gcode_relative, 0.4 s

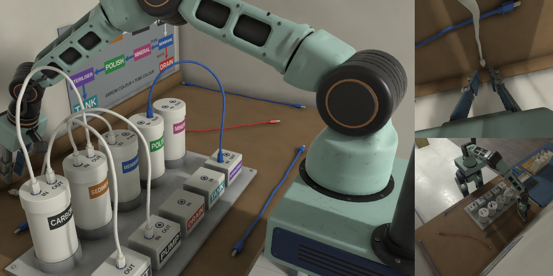R 779 101 67, 44 2 -90, -6 100 0, 26. Base. Camera -51 606 626, 43 -77 -48, -87 -50 1

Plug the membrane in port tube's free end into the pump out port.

G91 G1 X1.0 Y2.0 Z-28.9 A0.2 B0.1 C-2.2 S26.4
